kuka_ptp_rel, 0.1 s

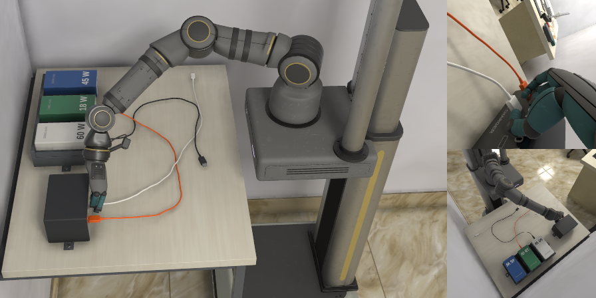R joints 19 78 56 68 -22 39 -90, 580 218 53, 26 6 -96, -13 99 3, 13, tips 15 21 91, 14 58 92, 5 36 60. Torso joints 575. Base. Camera 413 1276 1281, -10 -71 -70, -99 9 5

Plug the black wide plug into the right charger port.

PTP_REL {A1 1.35, A2 -1.32, A3 1.25, A4 1.71, A5 0.15, A6 3.25, A7 -1.86}
GRIP(13.5)
